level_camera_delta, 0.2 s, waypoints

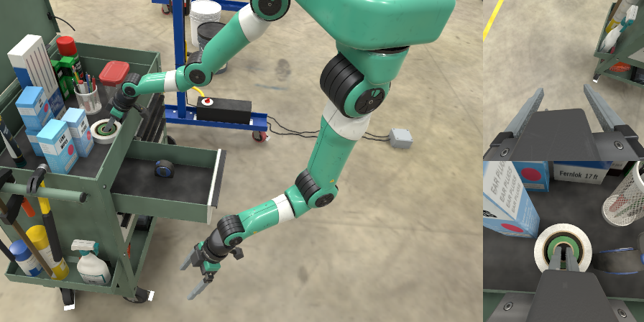R -414 912 990, -51 86 5, 10 0 100, 9. L -66 983 451, -45 88 -16, -34 0 94, 80. Base. Camera 1853, 6 72 69, 100 -9 0

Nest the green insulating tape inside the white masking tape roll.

R499504501500500500503 L500500500 B500500500
